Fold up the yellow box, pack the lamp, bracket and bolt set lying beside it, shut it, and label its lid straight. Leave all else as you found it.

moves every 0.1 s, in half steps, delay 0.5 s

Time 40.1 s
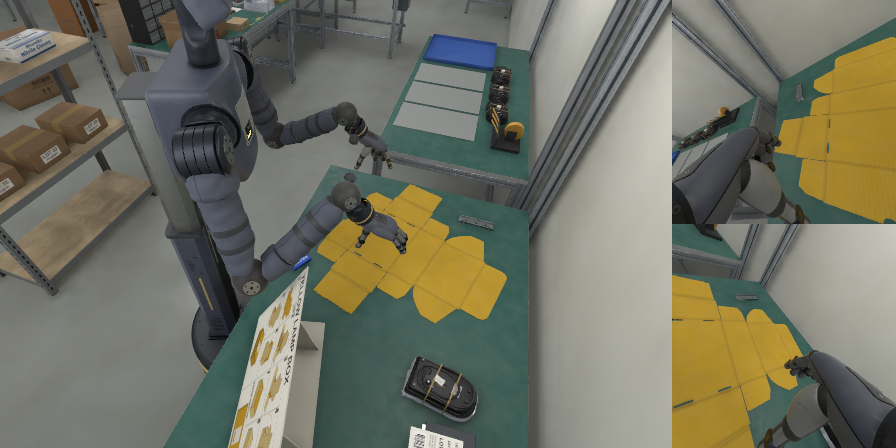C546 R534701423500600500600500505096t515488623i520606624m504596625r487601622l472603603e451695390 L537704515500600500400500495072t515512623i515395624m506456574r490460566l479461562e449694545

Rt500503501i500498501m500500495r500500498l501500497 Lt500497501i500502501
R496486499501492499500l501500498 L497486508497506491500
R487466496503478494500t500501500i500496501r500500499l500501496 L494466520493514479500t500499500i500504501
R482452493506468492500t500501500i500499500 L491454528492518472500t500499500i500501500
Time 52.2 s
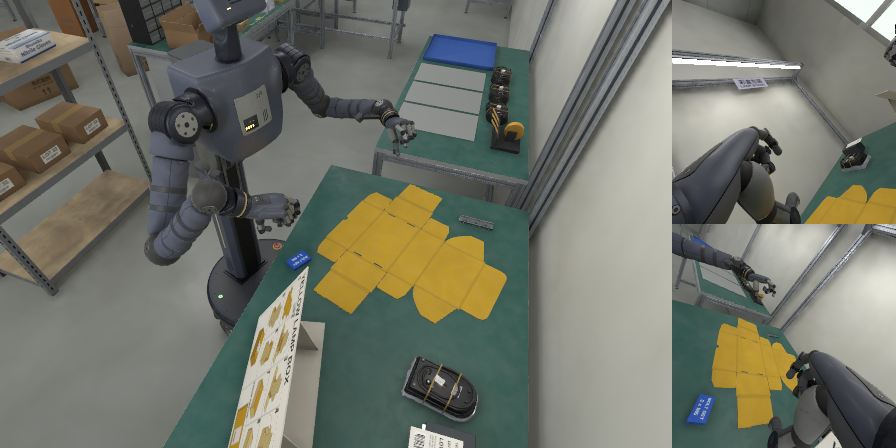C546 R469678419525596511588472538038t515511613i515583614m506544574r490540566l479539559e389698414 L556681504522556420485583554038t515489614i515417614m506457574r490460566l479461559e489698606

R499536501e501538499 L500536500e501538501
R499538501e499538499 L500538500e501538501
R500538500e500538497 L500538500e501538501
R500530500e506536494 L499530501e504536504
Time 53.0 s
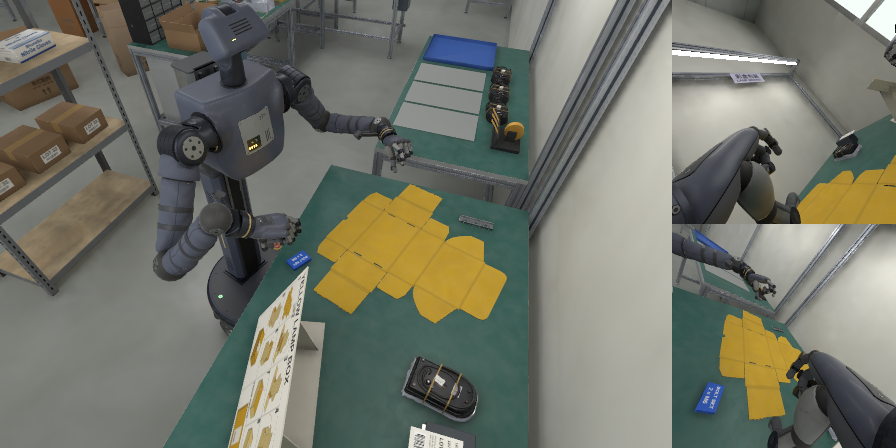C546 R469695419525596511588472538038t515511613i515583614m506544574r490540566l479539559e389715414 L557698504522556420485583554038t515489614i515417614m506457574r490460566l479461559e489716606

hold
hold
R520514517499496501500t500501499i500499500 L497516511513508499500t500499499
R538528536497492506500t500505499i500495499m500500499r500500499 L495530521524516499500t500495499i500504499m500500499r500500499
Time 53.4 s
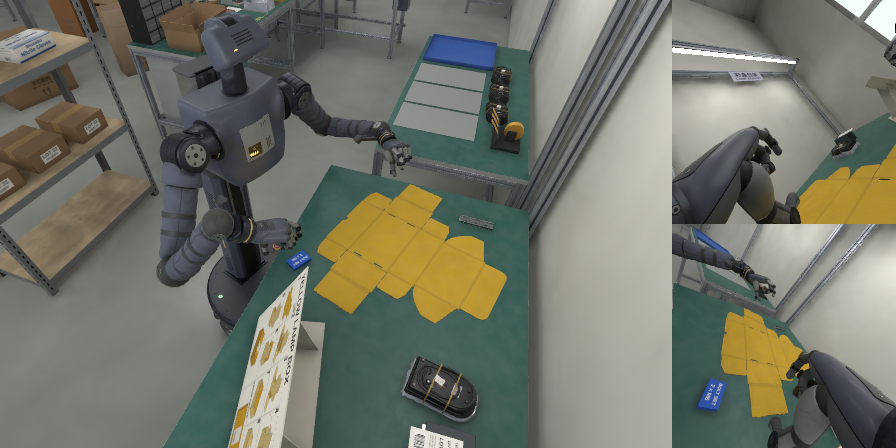C546 R469698419525596511588472538038t515511613i515583614m506544574r490540566l479539559e390721413 L557701504522556420485583554038t515489614i515417614m506457574r490460566l479461559e490721607

R543536545497490506500t500502496i500496495m500500501r500500501 L498538524530520499500t500498497i500503495m500500501r500499500
R542540540497490506500t500504500i500496500m500500499r499500500 L498540521530520499500t500496500i500504500m500500499
R539544537496490504500t501511498i502490498m500500498r500500498l500500498 L495540518530520499500t500489498i501510498m500500498r500500498l500500498
R535546536496490504500t501503496i501497497m499500500r499500500l500500501e525518520 L494540517530520499500t501497495i501503496m500499500r500501500l500500501
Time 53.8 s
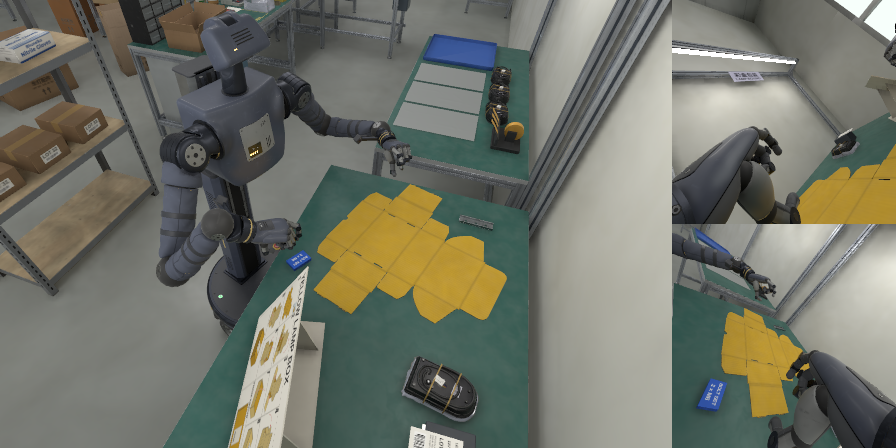C546 R470699419525596511588473538038t515511613i515583614m506544574r490540566l479539559e390721413 L556702504521557421486582555038t515489614i515417614m506457574r490460566l479461559e490721607

R535546536499492504500i501500495m500500501r500500501l500500501 L495540515530520499500i501500495m500500501l500500501
R536546535499492504500i500503497l500500501 L498540516530520499500i500497497r500500501
R533548535496490504500t500500499i500499499 L498540516531520498500t500500499i500501499
R533550535496490504500t500504499i500497500 L497542514531520498500t500498499i501507498m500500499r500499499l500500499
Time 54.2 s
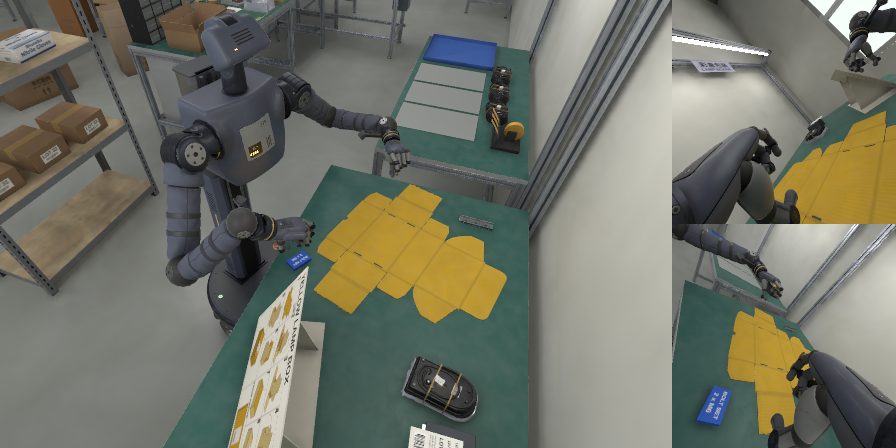C546 R479707428520598510586478546032t515515611i515578612m506544574r490540566l479539559e395722414 L555711510511573433496568573032t515485612i515421612m506457574r490459566l479461559e496714612

R532552533497490506500i500496499m500500499r500500499 L496542513530520499500t500498500i500503500m499500500r500500501l501500500
R532552530497490506500i500497500m500499500r500500499 L496542513530520499500t500496499i500503499m500500499r500500499l501500499
R531554529499492504500t500502499i500497499m500500499 L497542514530520499500t501491498i501506498m500500497r500500498l501500498
R526556527499492504500t501507499i501492498m500500497r500500497l501500497 L495544515528518498500t501497500i500502500m500500501r499500500l499500500
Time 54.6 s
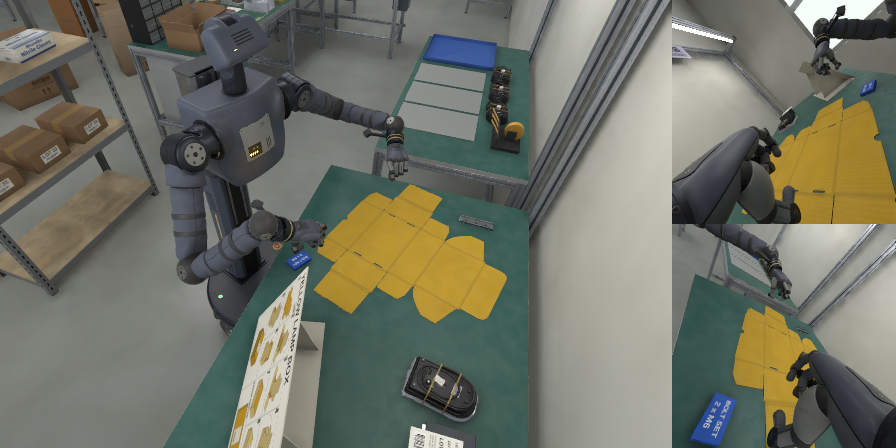C546 R487718436515598509583482552027t516517607i517576608m506544574r490540566l478539560e401726419 L554721514503586450509550586028t516483607i516424608m506456574r490460566l478461560e503706614

R524558524497494503500t501501500i500499500m500500501r500500501l501500500e509514527 L494552517526518498500t500501501i500500501m500500501r500500501l500500501
R521556522499496501500t501503500i501495499m500500499r500500499l500500499e507516527 L494554517521514499500t500500501i500501501m500500501r500500501l500500501
R513536513t500498501i499503502m500500502r500500502l500500502 L497534511514508500500t500500501i500499501m500500501r500500501
Ri500502501 L499512504t500499500i500502500m501500500
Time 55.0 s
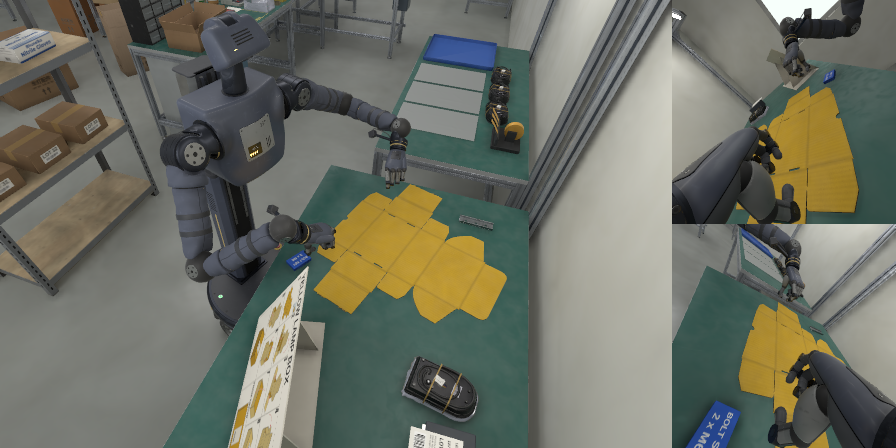C546 R494730443510599508580487559021t516521606i517572607m506543574r490540566l478539560e405728422 L553731518498596471523528593022t516479606i517429607m506456574r490460566l479461559e512699613

R499498501499500499500 Li499498501m500500501
Li500499500
hold
R500504500 L500504500
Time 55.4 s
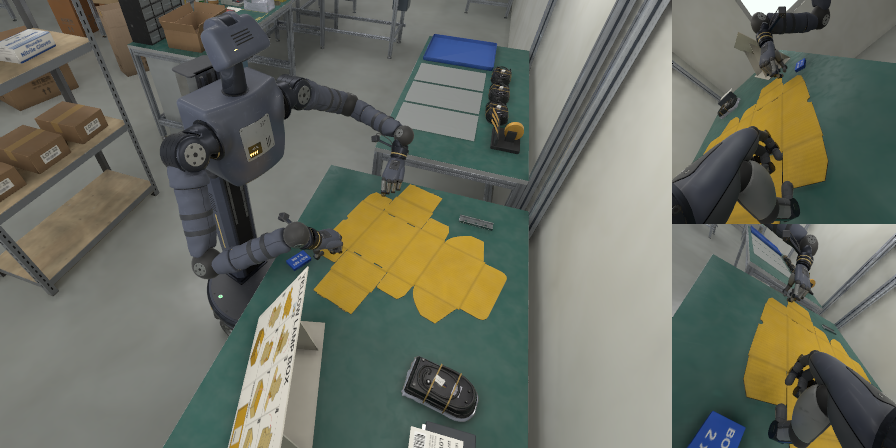C546 R499742449507599507577490563015t517525606i517567607m506543573r490540565l479539559e408731427 L552742522496599489535511593018t517476607i517431607m506456574r490460566l479461560e516698610

R503526503 L497524497
R504546507 L494546497
R503544506 L496546499
R500532503 L499532499
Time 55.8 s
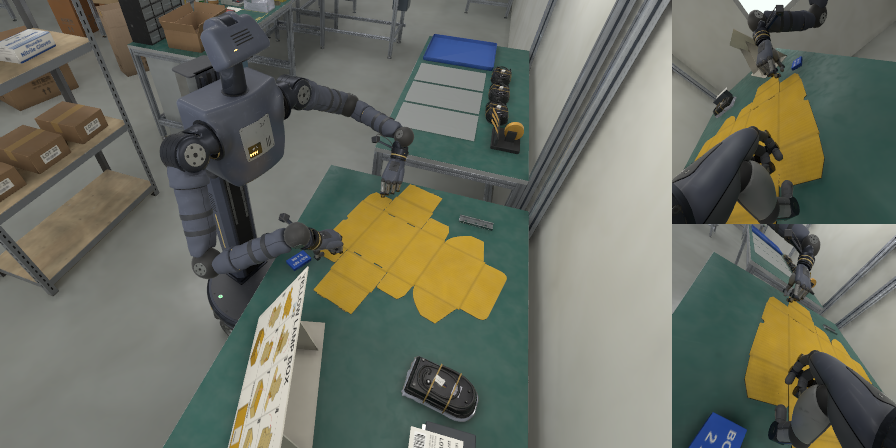C546 R499742449508599506577490563018t517524606i517570608m506543574r490540566l479539560e408731428 L552742522496599491535510593018t517476607i517430608m506456574r490460566l479461559e517699609

R500518500 L499518499
L499518499
R503518500t501499502 Lt501501502
Ri499500501
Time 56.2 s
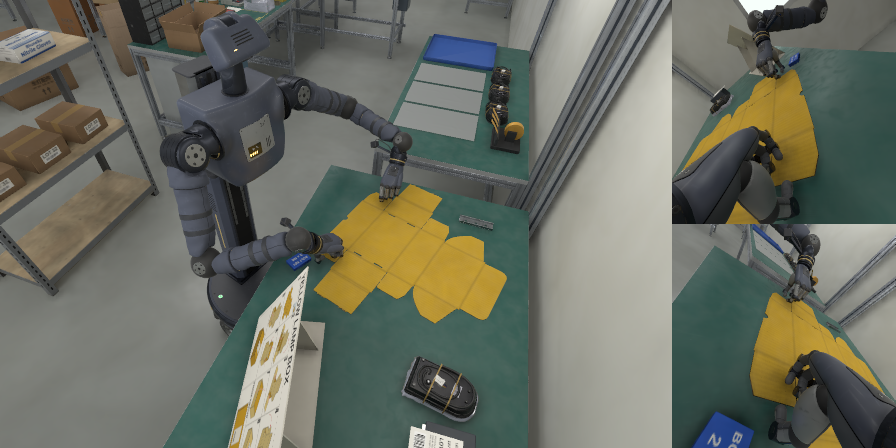C546 R499749450508599507577490563018t517524606i517570608m506543574r490540566l479539560e406732429 L551749522496599491535510593018t517476607i517430608m506456575r490460566l479461559e515701609

R503516500 L499516499i499500501
R507512504t502499503 L497512494t501502503i499499502
R511508509 L496508490
R513508513t502499503 L493508484
R513508513 L490508484t502501502
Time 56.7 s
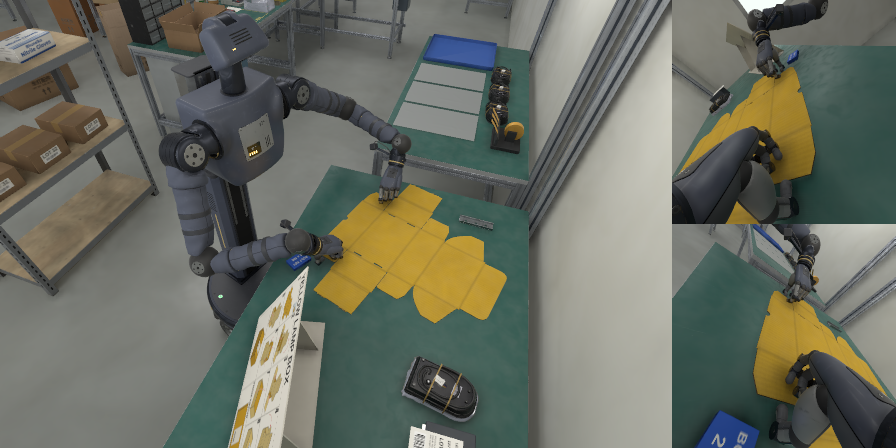C546 R499750450509599506577489563018t516524605i517570607m506543574r490540566l479539560e405733430 L551750522497599490535510593017t516475605i517430607m506456575r490460566l479461559e515702608

R508506511504498499500 L490508487497500503500
R506504509506498497500 L493506490493500504500i500500499
R503500506507500496500t502503500 L494500494491500506500t502497500
R501492504509500492500t502504499 L496494496489500505500t502495499
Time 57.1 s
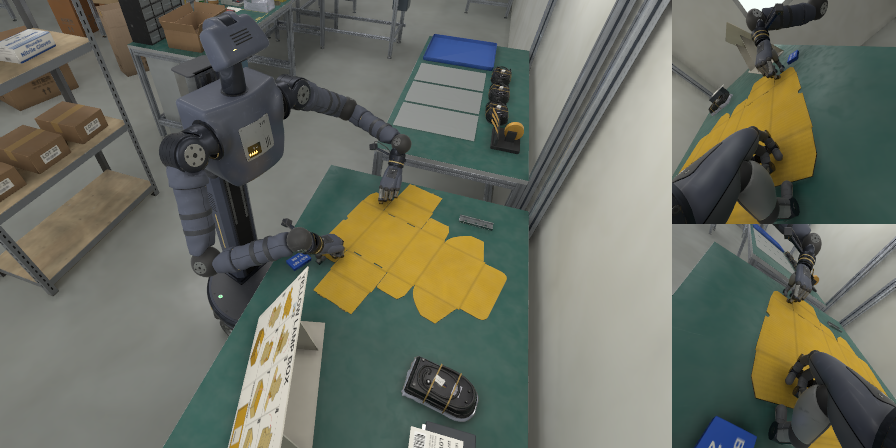C546 R500749451508599506577490563018t517523606i517570608m506543574r490540566l479539560e406733430 L551749521497600491535509593019t516477606i517430608m506456575r490460566l479461559e515702608

R501484504510500487500t502505498 L496484496484500507500t502494498
R503476506513502485500t502506497 L494476494481500507500t502493497e491498508
R505466511514500483500t501508497 L490466490480500508500t502491497
R511456520513500485500t501506497i500499499 L486458483480500508500t501494497i500501500
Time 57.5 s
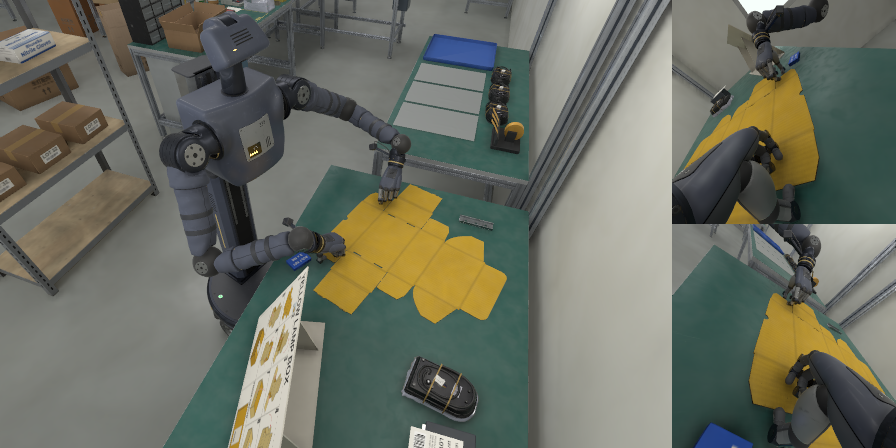C546 R501749452509599507577488563022t517520609i517570608m506543574r490540566l479539560e407733430 L550749520497599489535512593023t516481609i517429608m506456575r490460566l479461559e515703608

R522452534510500490500t501507497i501496499m500500499r500500499l500500499e525506517 L475454468t501492497i501504499m500500499r500500499l500500499
R533456546506500494500t501508497i501495498m500500497r500500498l500500498 L467458454496500504500m500500497r500499498l500500498
R541470557504500496500t501507499r500500497l501500497 L460472444494500506500t501493499r500500497
R544490560506500494500t501505500m500500497 L457492441490500507500t501495500i500502499m500500497r500499498l500499498
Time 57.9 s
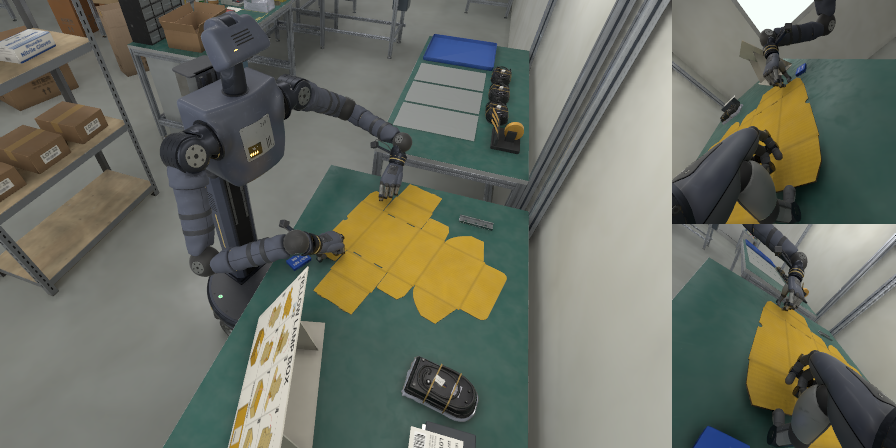C546 R501745452518597515575477561023t517519609i517570608m506543574r490540566l479539560e404733431 L550745519492597478535523591024t516482609i517430608m506456575r490460566l479461559e514703609

R543512559512500489500t501503502i500498500r500501498e509508524 L457512441483498508500t501497501i500503499m500500498r500500498
R539528554516502482500t500501503i500497500m500500498r500501498l500501498e487512524 L460528447477498508500t500499502i500504499m500500498r500499498l501499498
R530534546517502478500e477514525 L465536456474500508500m500500498
R519540537516500479500t500502500i500498500l500500499e473508512 L472542466477500508500i500502500m500500499
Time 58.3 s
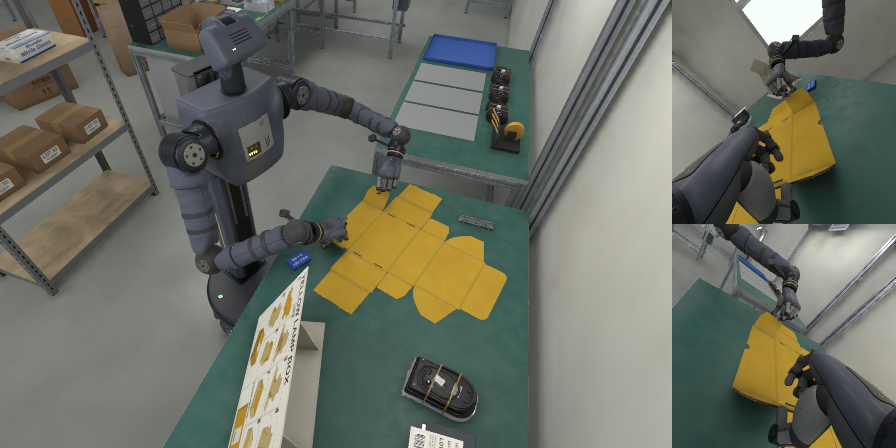C546 R506733458524595520573469560017t516523604i518566607m506543572r490540565l478539559e409734433 L545733513490595471534530589018t516478605i518433607m506456573r490460565l478461558e514701609

R514544526512500486500t501503500i500497500m500500501e477504508 L481544474481500507500t501498500i500502500l500501500
R511544514507500490500t501504499i500496499m500500501 L489542483489500505500t501497500i500503500m500500501
R508532509t501504499i501496499 L494530491t501496500i500504500
R503516506t501505499i501495499m500500499 L496518496t501496500i501504500m500499500
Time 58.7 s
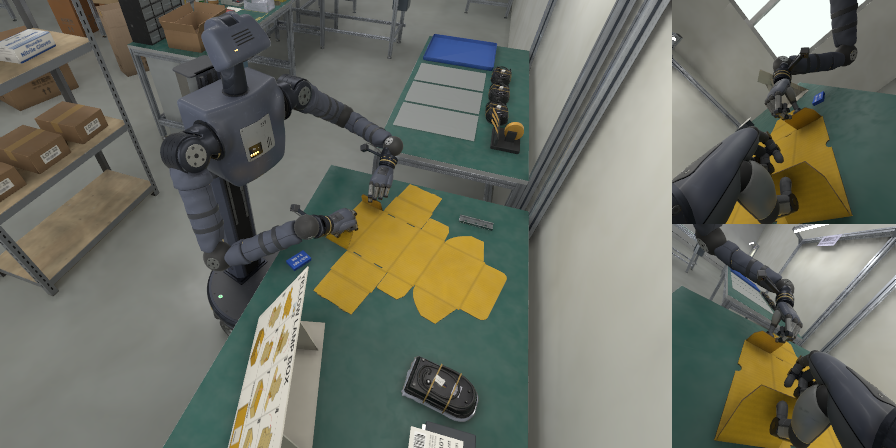C546 R515736471534590528570456557010t517529605i518563606m506543570r490541562l479540556e413735438 L536736501485590459532544584011t517472605i518436606m506456570r490459562l479460556e511709605

R504512504t501505499r500501499l500501499 L497512497500500500500t502495500i501505499m500500499l500499499
R503500500500500503500t502496503i499506502m500500502r500500502l500500502 L501502499503500500500r500500499
R497472491494500508500t501493503m500500502 L508472506510500499500t502498500i500501500m500500501r500500501l501500500
R489440480488500514500t501491503m500500502 L515440516517500495500t500504502i499495501m500500502r500500502l500500502
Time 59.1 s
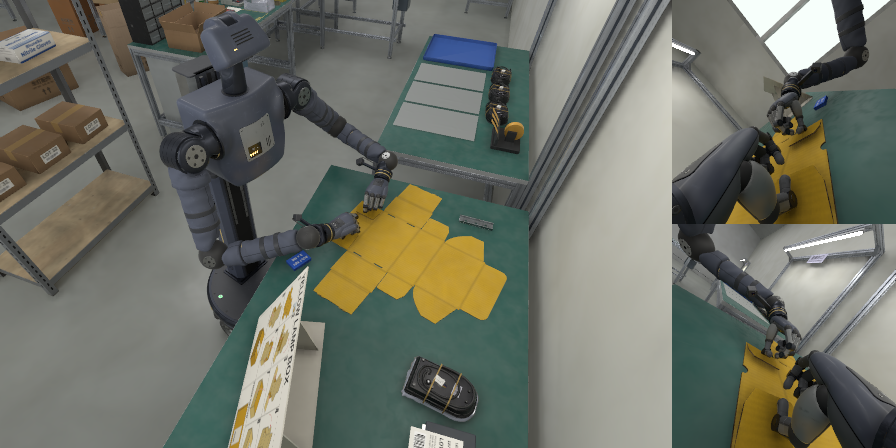C546 R518744476542584534565446553005t517532605i518560606m506543570r490541562l479540556e408737441 L533743496481584449529554579006t517469604i518439606m506457569r490459562l479460556e505718600

R478424466484500521500t500489502i499507501m500500504r500500502l500500502 L524424530524500491500t499508501i498488502m500499504
R477424453481500524500t499494500i499505500r500500502 L533426537527500488500t499506502i499493502m500500502r500500502l500500502
R495440438484500521500i499505500r500500502 L556442526523500492500t499509502i499491501m500500502r500500502l500500502
R517462425487500515500t499500499l501500501 L578462508517500495500t499506501m500500502
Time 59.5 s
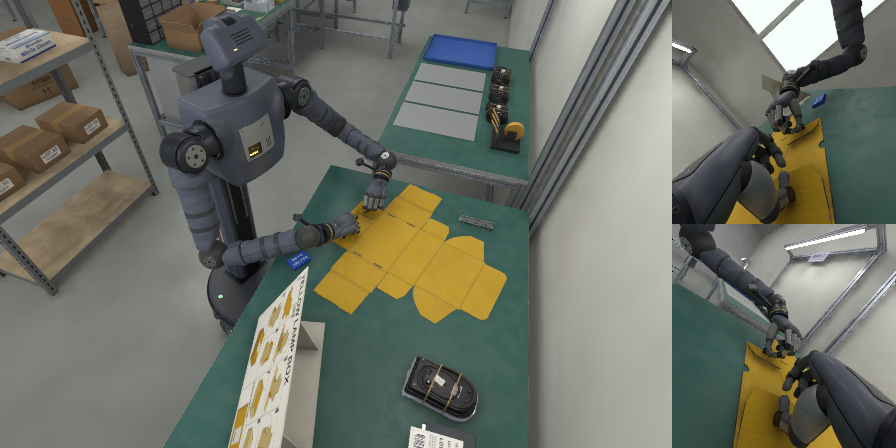C546 R518744476540585533566448554003t518534605i519560606m506543570r490541562l478540556e408737441 L533744496482586452530552580000t518464604i519444605m506456569r490459561l478460555e505718601

R538482416491500511500e546462464 L592480489513500496500i499496500m500500502r500500502
R554496412494500508500 L598496478510500496500r500501501l501501501
R561508416496500507500 L600508471510500496500r500501501
R562514418494500506500 L598516466510500496500
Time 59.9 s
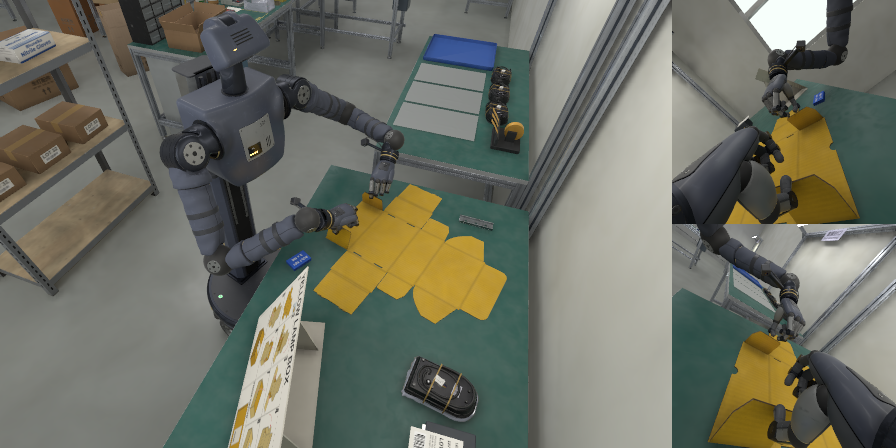C546 R513728467527594522573466559018t517523607i517568608m506543574r490541565l478540559e416731431 L539728503489594468533534588010t517470606i518434608m506456572r490459564l478460557e515706605

R562522420493500507500 L597522465507500496500
R564530422493500507500 L594530465507500496500
R562540426493500507500 L591540465509500494500
R558546430493500507500 L585546468509500494500
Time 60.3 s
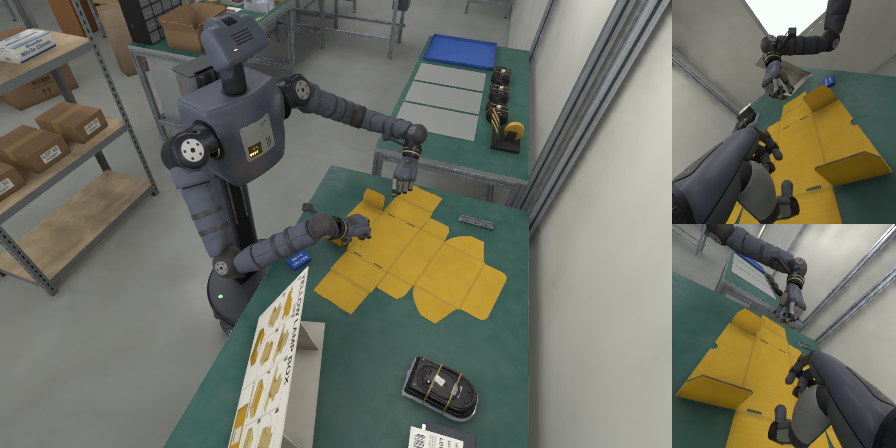C546 R522725448519597516575476561018t517523606i517570608m506543575r490541566l479540559e426722422 L560725501491597477534525591018t517476607i517430608m506456574r490459566l478461559e526702594

R543552441494500506500 L570552477509498494500
R529556452494502503500 L554556487509498494500
R520550464494502503500 L541550494507500496500
R510526482 L523528498
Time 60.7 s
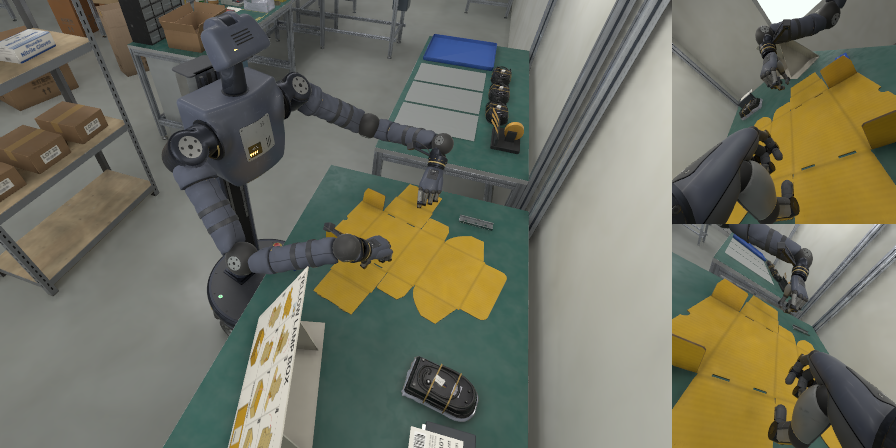C546 R536731430513598512576483563018t517523606i517570608m506543575r490541566l479540559e438712418 L581731493493598483535518592018t517476607i517430608m506456574r490460566l479461559e535700573

hold
hold
hold
L500500500
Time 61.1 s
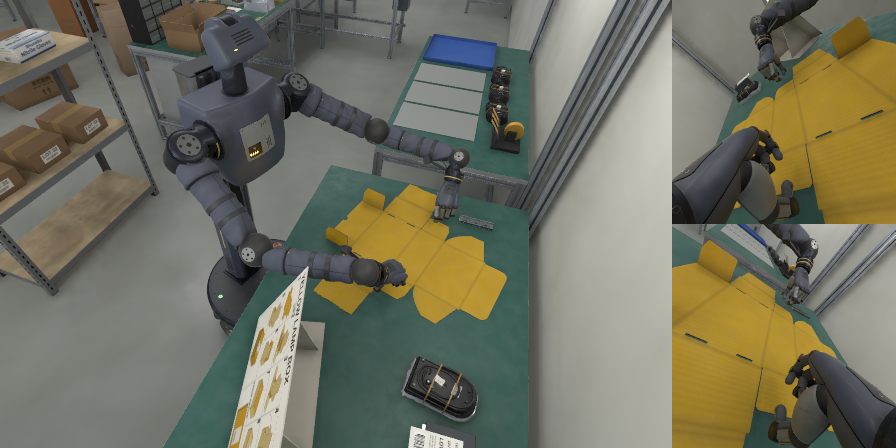C546 R545742418508599508577488563018t517523606i517570608m506543575r490541566l479540559e449704419 L596742489495599489535512593018t517476607i517430608m506456574r490460566l479461559e541693553

hold
R500516500 L499516499
R501536501 L497536500
R506536509 L496536496
